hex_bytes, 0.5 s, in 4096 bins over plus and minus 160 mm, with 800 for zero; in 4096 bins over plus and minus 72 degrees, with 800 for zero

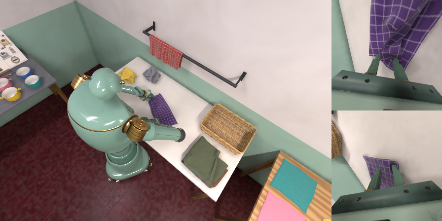R 23 1255 597, 58 77 27, -69 64 -33, 31. L -56 1253 882, 57 78 27, -70 63 -33, 36. Base. Camera 1288, 5 86 51, 100 -6 0

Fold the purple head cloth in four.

7FE75457366C7FA801AFB7777CD53766D8017FEA5C800800800
